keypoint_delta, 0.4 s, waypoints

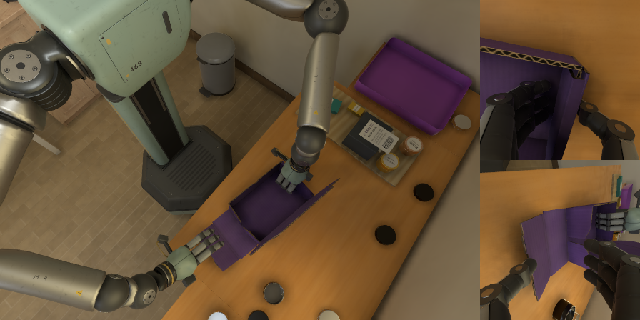R -88 879 70, 61 62 49, 48 -78 40, 62, tips 0 -40 145, 23 39 146, 0 39 146, -23 40 146. L 181 936 293, 1 100 -2, 69 1 72, 29, tips 0 24 145, 23 -21 146, 0 -22 147, -23 -22 147. Base. Camera 957, 0 93 36, 100 0 0

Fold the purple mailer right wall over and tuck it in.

R512491509508490508498500500t500509500i500500500m500500500r500500500 L497514501509499504502501497t500500500i500482505m500495502r500500500 B500500500
